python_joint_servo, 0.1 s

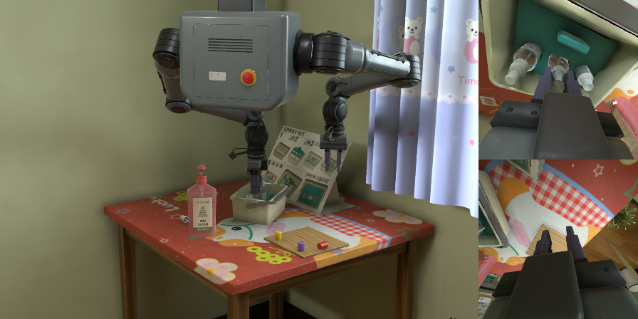R joints 77 37 -100 101 -74 -14 144, 440 -180 213, 0 0 -100, 15 -99 0, 29. L joints 52 23 -80 78 -75 -32 58, 441 115 101, 0 0 -100, -98 -18 0, 26. Torso joints 568. Base. Camera -1818 -705 815, 90 35 -24, 37 -93 0
right.servo_j([1.345, 0.643, -1.752, 1.758, -1.289, -0.240, 2.516])
right.gripper.move(0.029)
left.servo_j([0.904, 0.408, -1.399, 1.363, -1.308, -0.560, 1.010])
left.gripper.move(0.026)
torso.move(0.568)
base.move(0.000, 0.000, 0.000)

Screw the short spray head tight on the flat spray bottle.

right.servo_j([1.341, 0.642, -1.754, 1.753, -1.285, -0.242, 2.512])
left.servo_j([0.891, 0.405, -1.385, 1.354, -1.307, -0.570, 1.440])
torso.move(0.571)
